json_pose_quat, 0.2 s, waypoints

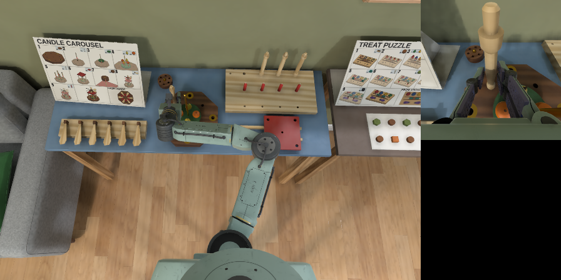R 841 227 97, 82 0 -58, 0 -100 0, 26. Base. Camera 251 56 1236, 33 1 -94, 2 -100 0
{"arm": {"position": [0.841, 0.227, 0.097], "rotation": [0.001, -0.888, 0.003, -0.460], "gripper": 0.026}, "base": [0.000, 0.000, 0.000]}

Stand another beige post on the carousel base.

{"arm": {"position": [0.840, 0.227, 0.098], "rotation": [-0.003, -0.888, 0.000, -0.460], "gripper": 0.034}}
